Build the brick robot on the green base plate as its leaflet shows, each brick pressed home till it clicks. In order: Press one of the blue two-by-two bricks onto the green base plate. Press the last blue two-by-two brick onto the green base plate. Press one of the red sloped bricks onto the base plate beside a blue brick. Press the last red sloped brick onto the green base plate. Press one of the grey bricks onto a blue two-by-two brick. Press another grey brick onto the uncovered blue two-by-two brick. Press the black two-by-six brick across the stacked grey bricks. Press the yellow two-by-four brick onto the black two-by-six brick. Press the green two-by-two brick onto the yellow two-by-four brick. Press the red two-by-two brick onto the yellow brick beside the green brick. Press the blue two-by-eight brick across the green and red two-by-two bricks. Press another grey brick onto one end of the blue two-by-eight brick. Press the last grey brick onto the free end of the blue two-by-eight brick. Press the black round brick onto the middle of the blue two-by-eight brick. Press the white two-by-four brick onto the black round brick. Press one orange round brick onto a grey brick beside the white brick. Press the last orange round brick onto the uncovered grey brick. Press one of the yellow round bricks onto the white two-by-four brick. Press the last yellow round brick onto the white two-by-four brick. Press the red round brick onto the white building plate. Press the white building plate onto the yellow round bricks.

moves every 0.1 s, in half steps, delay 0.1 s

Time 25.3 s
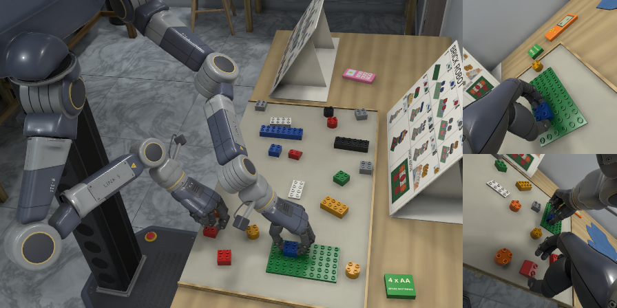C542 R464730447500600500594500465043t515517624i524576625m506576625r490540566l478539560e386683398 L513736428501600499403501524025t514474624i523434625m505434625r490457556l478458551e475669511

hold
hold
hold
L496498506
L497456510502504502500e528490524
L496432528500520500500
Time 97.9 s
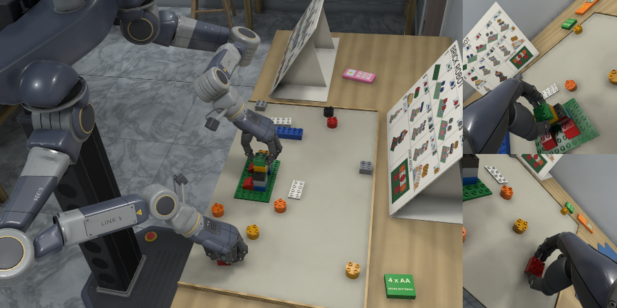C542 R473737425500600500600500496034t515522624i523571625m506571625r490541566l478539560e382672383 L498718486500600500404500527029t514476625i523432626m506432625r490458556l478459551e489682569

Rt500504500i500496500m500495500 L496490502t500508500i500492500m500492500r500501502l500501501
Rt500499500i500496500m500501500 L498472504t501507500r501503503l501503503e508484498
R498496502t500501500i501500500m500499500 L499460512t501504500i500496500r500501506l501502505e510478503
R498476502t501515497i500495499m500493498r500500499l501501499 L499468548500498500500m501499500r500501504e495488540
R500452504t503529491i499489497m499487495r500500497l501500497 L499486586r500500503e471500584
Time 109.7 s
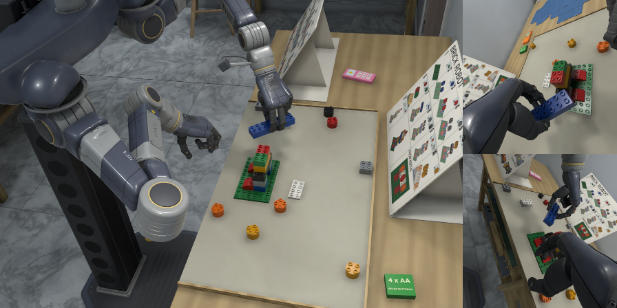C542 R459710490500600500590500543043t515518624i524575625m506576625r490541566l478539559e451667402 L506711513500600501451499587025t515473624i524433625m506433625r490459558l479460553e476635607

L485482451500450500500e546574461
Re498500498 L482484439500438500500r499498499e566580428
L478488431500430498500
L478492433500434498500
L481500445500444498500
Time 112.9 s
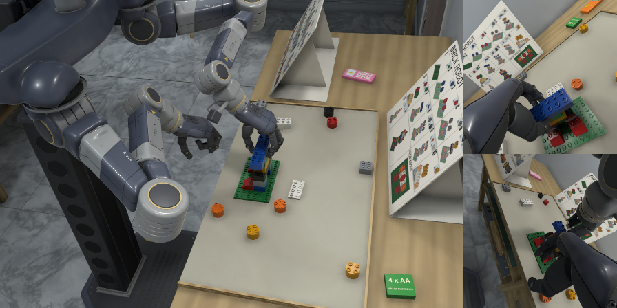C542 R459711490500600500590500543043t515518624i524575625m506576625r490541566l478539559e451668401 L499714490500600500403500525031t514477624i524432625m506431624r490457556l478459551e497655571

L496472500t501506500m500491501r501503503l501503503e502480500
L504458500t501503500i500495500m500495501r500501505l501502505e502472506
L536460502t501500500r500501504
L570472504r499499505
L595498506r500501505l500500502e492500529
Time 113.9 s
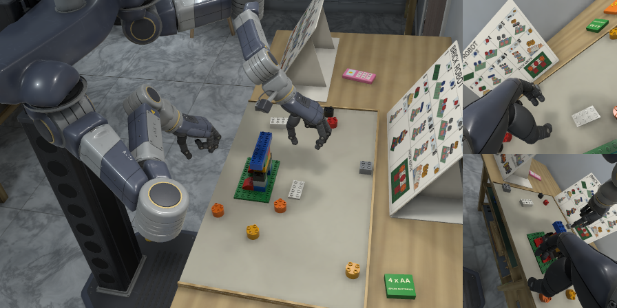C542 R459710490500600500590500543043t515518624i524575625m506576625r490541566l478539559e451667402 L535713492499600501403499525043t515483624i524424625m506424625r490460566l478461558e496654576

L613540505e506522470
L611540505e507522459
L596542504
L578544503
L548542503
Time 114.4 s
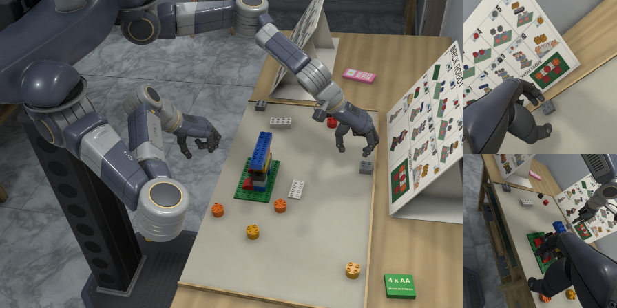C542 R459710490500600500590500543043t515518624i524575625m506576625r490541566l478539559e451668402 L564724493499600500403499525043t515483624i524424625m506424625r490460566l479461559e498660565

L522536501
L504520500
L498506500
hold
hold
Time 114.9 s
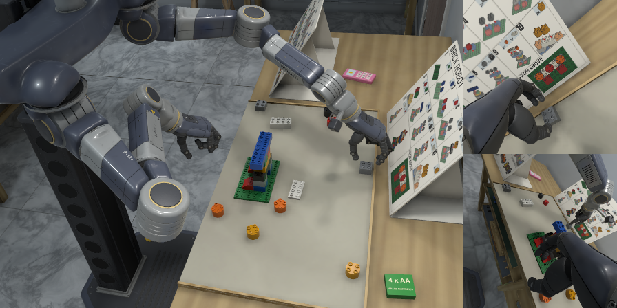C542 R459710490500600500590500543043t515518624i524575625m506576625r490541566l478539559e451668402 L569730493500600500403500525043t515483624i524424625m506424625r490460566l479461559e497663563

L498512500
L496526500
L496528500
L498520500
L498512500
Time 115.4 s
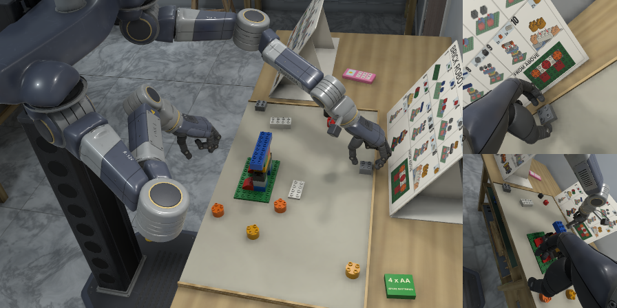C542 R459711490500600500590500543043t515518624i524575625m506576625r490541566l478539559e451668402 L569735493500600500403500525043t515483624i524424625m506424625r490460566l479461559e497666562

hold
hold
hold
Lt500495500i500504500m501504500
L498500500
Li500504500m500504500
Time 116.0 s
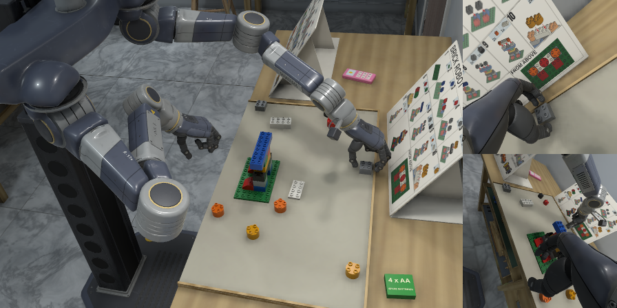C542 R459711490500600500590500543043t515518624i524575625m506576625r490541566l478539559e451668402 L569737493500600500403500525037t515479624i524427625m506427625r490460566l479461559e497667561

Lt500497500i500504500m500504500
L498502502t500497500i500504500m500504500
Lt500497500i500504500m500504500e500496498
Lt500497500i500504500m500504500
L496494500t500501500i500504500m500504500
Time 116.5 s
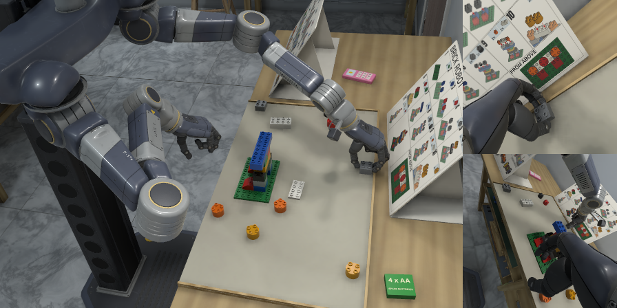C542 R459711490500600500590500543043t515518624i524575625m506576625r490541566l478539559e451668402 L570737493500600500403500525029t515476624i524432625m506432625r490460566l479461559e497666561

L496474500t501489498i499504499m500504499r500500499l500500499
L490452499t502475492i498510497m499509496r500500497l500500498
L463438492t504464486i498514495m499514493l501500497
L433434488500502500500t503467487i498515495r500500497e502464534
L407442482t503468488i498518495m500516494r500500497l501499497e500464534
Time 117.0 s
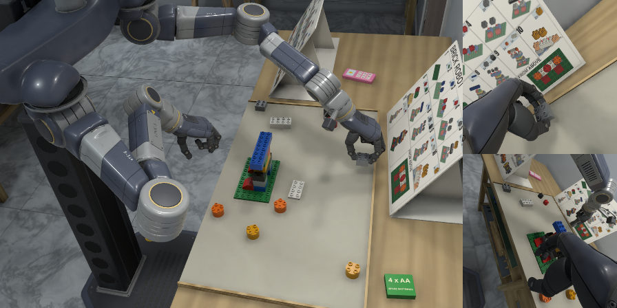C542 R459711490500600500590500543043t515518624i524575625m506576625r490541566l478539559e451668402 L562725492500600500403500526025t516473624i524433625m506433625r490460564l479461556e497660567

L388452479r500500497e500472524
L382458477r500500497l500500498e499478516
L382458477t503467487i497517494r500500497l500500498e501478508
L382460475e504480494
L382458475m498516493r500499497l500499498e505484484
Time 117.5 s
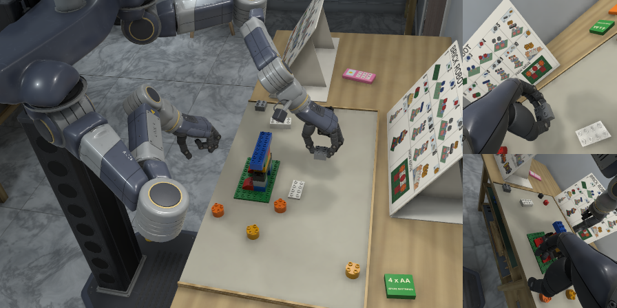C542 R459711490500600500590500543043t515518624i524575625m506576625r490541566l478539559e451668402 L531713486501600500403501526025t515474624i524433625m507433625r490460559l479460553e497653571

L380458475e506484474
L382460477e508482461
L390466479e509482457
L403474480r500499499l500499499
R498498500500498500500 L429492484
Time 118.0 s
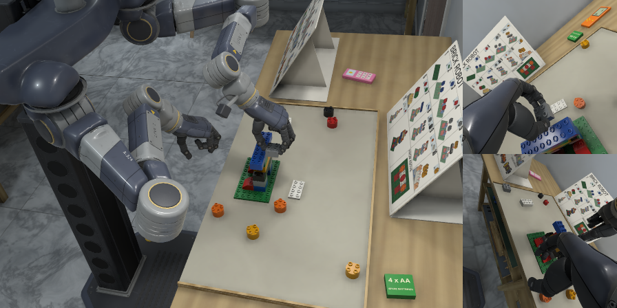C542 R459711490500600500590500543043t515518624i524575625m506576625r490541566l478539559e451668402 L502703480501600500403501526025t515474624i523433625m505433625r490459557l478459552e499649562

L457508491
R498500502 L480510497r500499499l500499500
hold
L496500500
hold
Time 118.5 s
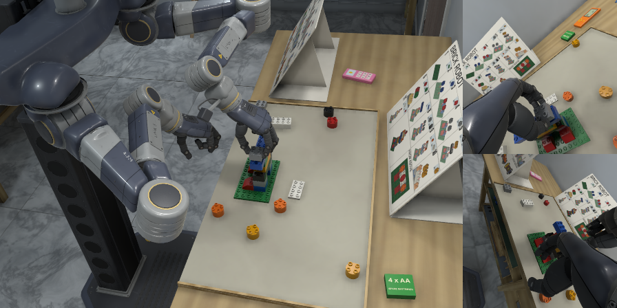C542 R459711490500600500590500544043t515518624i524575625m506576625r490541566l478539559e451668401 L496704479500600500403500526025t515474624i523433625m505433625r490458556l478458551e500650558

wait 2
L500502500
L500506498500502500500
L498508498
L498506500
L498506500
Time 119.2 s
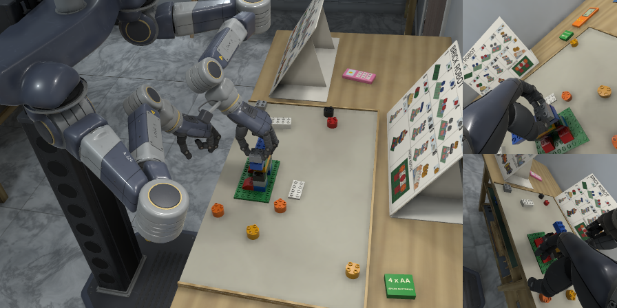C542 R459711490500600500590500544043t515518624i524575625m506576625r490541566l478539559e451668401 L496706478500600500404500527025t515474624i523433625m505433625r490458556l478458551e500651558

L498506500
L498510502
L498514502
L498516502
L498518502
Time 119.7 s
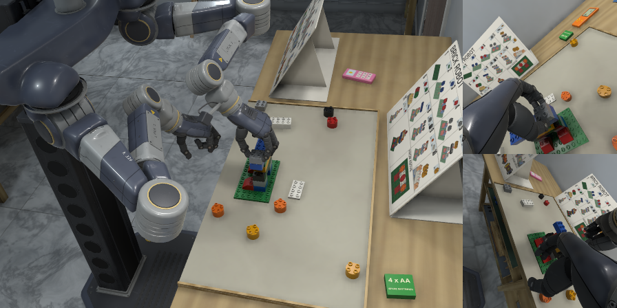C542 R459710490500600500590500544043t515518624i524575625m506576625r490541566l478539559e451668401 L496707478500600500404500527025t515474624i523433625m505433624r490458556l478458551e499652558

hold
hold
hold
Lt502482495i499508498m500508497
L498510502t500499500i500500501m500501500e500496500
L498508502t500501500i500498500m500499500
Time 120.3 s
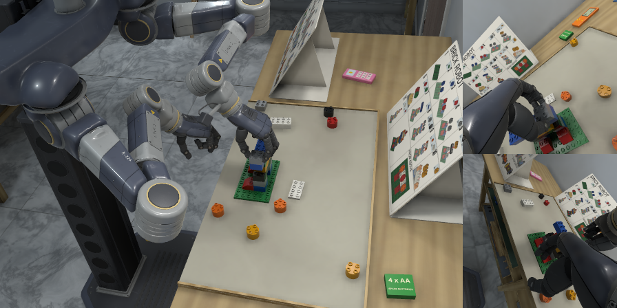C542 R459711490500600500590500544043t515518624i524575625m506576625r490541566l478539559e451668401 L496707478500600500404500527027t515475624i523433625m505433624r490458556l478458551e499652558

L498506500t500502500i500497500m500497500
L496500500t500503500i500497500m500496500
R498498504 L496490502t500507500i500493500m500492500r500501502l500501501
R505502520500496500500 L498472504i500495500m500494501r500503503l501502505
R516506539500490500500 L505460510t500504500m501496501r500501506l500501503
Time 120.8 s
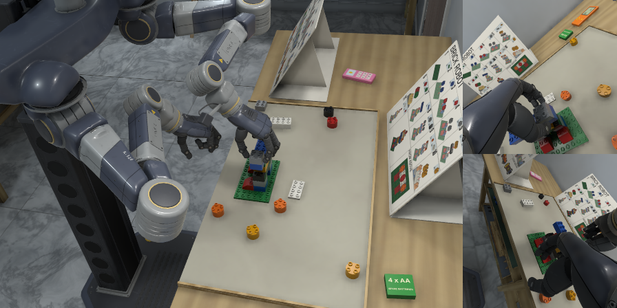C542 R459711491500600500589500545043t515518624i524575625m506576625r490541566l478539559e452668403 L496705478500600500404500527041t514482624i523426625m505425625r490459558l478459552e500651558

R532512564500482500500e537498544 L524468537500502500500i501499500r500501504l501502506
R541516586500476500500e546496559 L546484565i501499500r500500503e488488589
R548518599500474500500e546498567 L560504586500504500500r500500502e475498614
R551518605500472498500e543500571 L564518594500504500500r500500502l500500502e461508621
R551518605502470498500e537498574 L564526594498504500500r500500502e451512615
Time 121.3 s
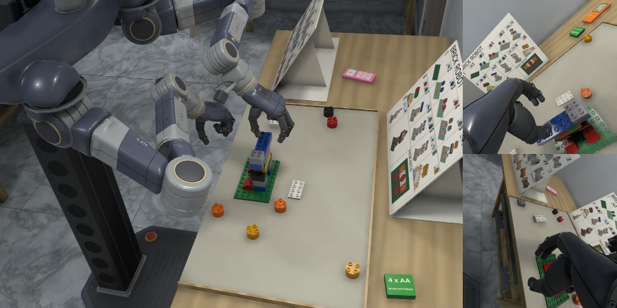C542 R471715514500600499577501564043t515518624i524575625m506576625r490541566l478539559e464667420 L509703496500600500404500529043t514483624i524424625m506424625r490460563l479461558e494649582

R551518605502470500500e531500578 L564528592500504500500r500500502e446512604
R551518603502472500500e527496578 L564532592500504498500r500500502e442514590
R551520603502472498500e523494581 L566534592500504498500e441514578
R553520603502470498500e517496585 L564536592500504500500e444512564
R553518603502470500500e510500590 L564534590500504500500e451510553
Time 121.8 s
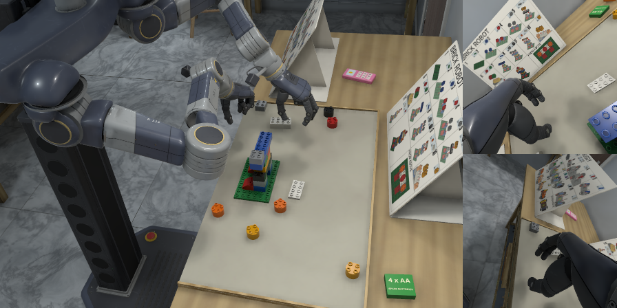C542 R486721543499600499557501582043t515518624i524575625m506576625r490541566l478539559e471666443 L527713522500600500406500533043t514483624i524424625m506424625r490460566l479461559e479652606

R553518603504472498500e504502596 L564534590500504498500e454508539
R550518601504472498500 L564534590500504498500e464508530
R546520591502474498500 L564534590500504500500e471512522
R539522578502478498500 L562534588500504500500e481514513
R525524553502484498500 L557534581500504498500e488516507
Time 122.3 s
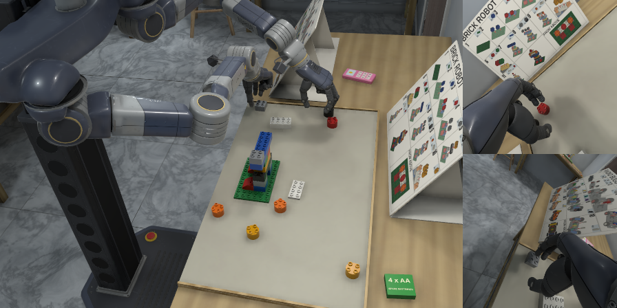C542 R499727569499600499534501594043t515518624i524575625m506576625r490541566l478539559e469667471 L546723547499600500407500537043t514483624i524424625m506424625r490460566l479461559e469655614

R514524527502492498500 L548532567e496520500
R506514508 L531530544502502498500e502520496
R500504500 L515526523
L504514508
hold
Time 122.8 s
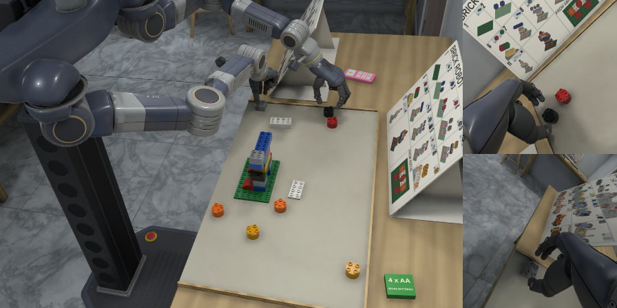C542 R501730573500600500531500595043t515518624i524575625m506576625r490541566l478539559e467669476 L554730558500600500408500539043t514483624i524424625m506424625r490460566l479461559e469659614

L498498500500500500500
hold
hold
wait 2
L496496496
R498496498
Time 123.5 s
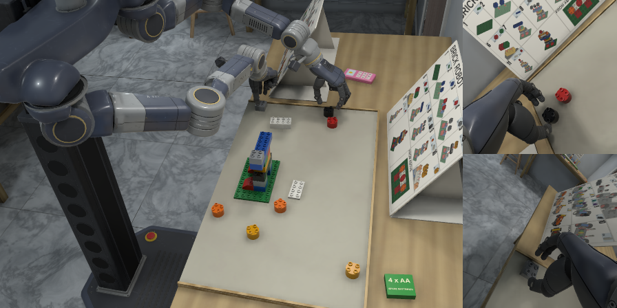C542 R501730573500600500531500595043t515518624i524575625m506576625r490541566l478539559e467669476 L554730558500600500408500539043t514483624i524424625m506424625r490460566l479461559e469659614

hold
L498498498
hold
hold
R498512496
R498526496500498500500
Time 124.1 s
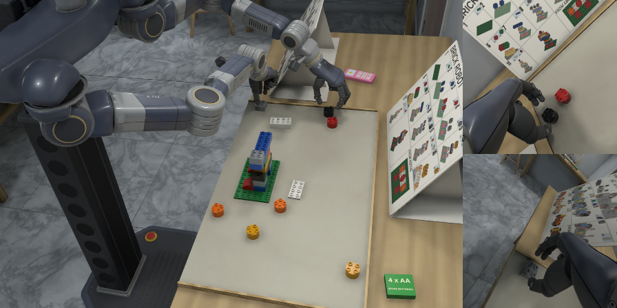C542 R501731573500600500531500595043t515518624i524575625m506576625r490541566l478539559e467669476 L554730558500600500408500539043t514483624i524424625m506424625r490460566l479461559e469659614

R498528498
R498522498
hold
R498502498
hold
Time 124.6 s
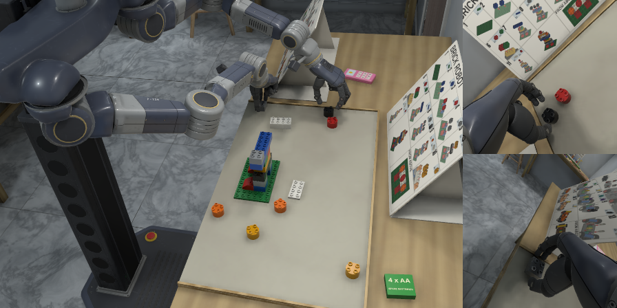C542 R502736573500600500530500595043t515518624i524575625m506576625r490541566l478539559e465672477 L554730558500600500408500539043t514483624i524424625m506424625r490460566l479461559e469659614

hold
Rt500504500i500497500m500496500
R498500498t500505500i500496500
Ri500496500m500496500
R498500498t500504500i500496500m500496500
R498502498t500504500i500496500m500496500
Rt500504500i500496500m500496500
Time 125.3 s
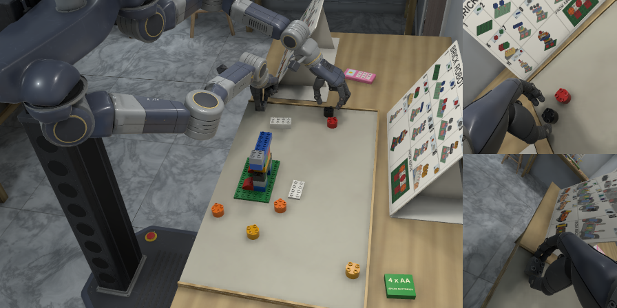C542 R502737573500600500530500595032t515523624i524570625m506570625r490541566l478539559e465672477 L554730558500600500408500539043t514483624i524424625m506424625r490460566l479461559e469659613

Rt500504500i500496500m500496500
R496494498t501506499i500498500m500498500
R496476496500502500500t502519494i499492498m500492497r500500497l501500498
R497454490500506500500t503532488i498486495m499486494
R500436468500520500500t503534487i498484495m499484493r500500497l501501497
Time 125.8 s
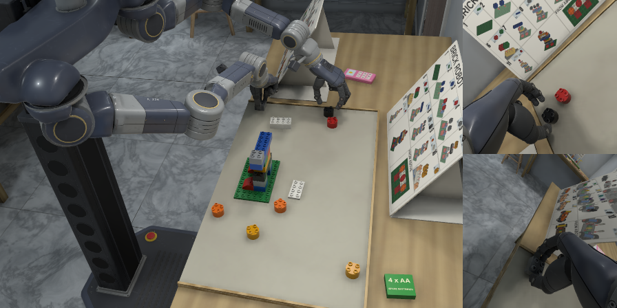C542 R502734573500600500531500595027t515526624i524568625m507568625r490541565l479539558e467670475 L554730558500600500408500539043t514483624i524424625m506424625r490460566l479461559e469659613

R498432438500536500500t503533487i498482494m499483493r500500497
R498442410500552500500r500500497l501500498e524478408
R497452392500564500500r500500497l500500498e514490409
R499456386500570502500r500500497l500500498e509484419
R499456386500570502500
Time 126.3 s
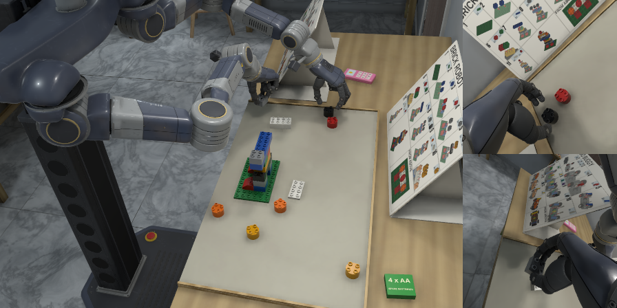C542 R502718551500600501569499572025t515527624i524568625m506568625r490540561l479540555e472664451 L554730558500600500408500539043t514483624i524424625m506424625r490460566l479461559e469659614

R499456386498570500500r500501497l500501498
R499456386498570500500e497486448
R499458386498570502500e497482454
R499460386498570502500m499483493r500501498l500501498e497474460
R499466394498566502500e496474464
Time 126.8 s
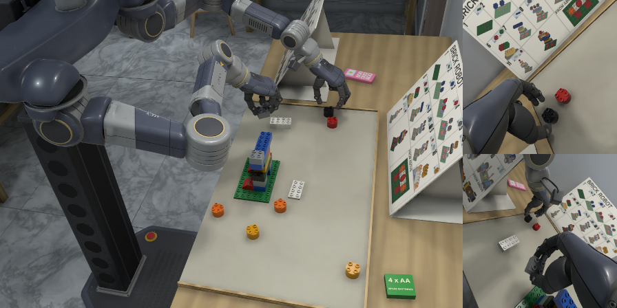C542 R502707520501600501599499514025t515527624i524568625m506568625r490541557l478541552e471660436 L554730558500600500408500539043t514483624i524424625m506424625r490460566l479461559e469659614

R498474406498558502500e494482470
R498494432498540502500e495496480
R497510460498524502500
R499510482498512502500
R498504494
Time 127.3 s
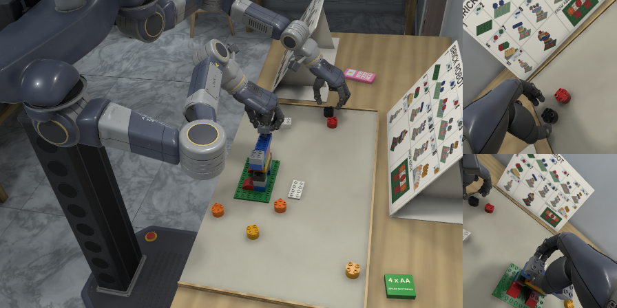C542 R502704502500600501597500475025t515527624i524568625m506568625r490542556l478542551e470659430 L554730558500600500408500539043t514483624i524424625m506424625r490460566l479461559e469659614

hold
R496500498498500500500
hold
L498500498
R498502498 L498512498
